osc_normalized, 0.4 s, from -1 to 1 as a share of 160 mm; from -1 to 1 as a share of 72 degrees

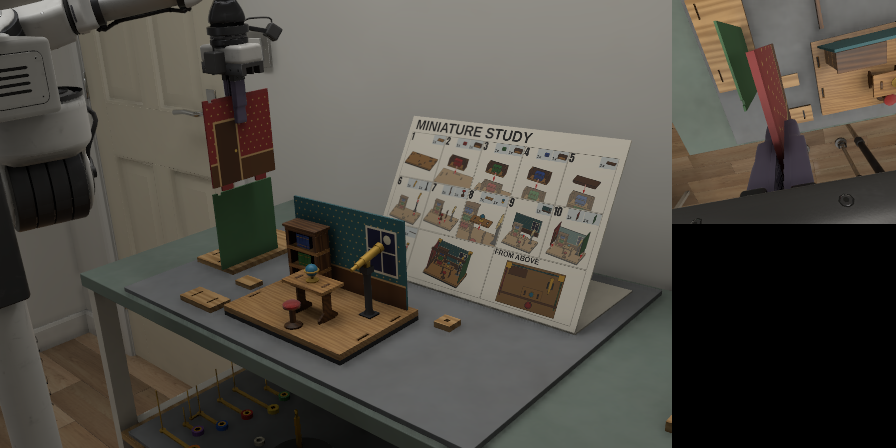R 650 141 319, 1 1 -100, 1 -100 -1, 3. Base. Camera -101 -873 543, 65 68 -33, 71 -71 -7

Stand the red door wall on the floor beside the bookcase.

[-0.119, -0.303, -0.439, 0.000, 0.000, 0.000, 1.00, 0.000, 0.000, 0.000]
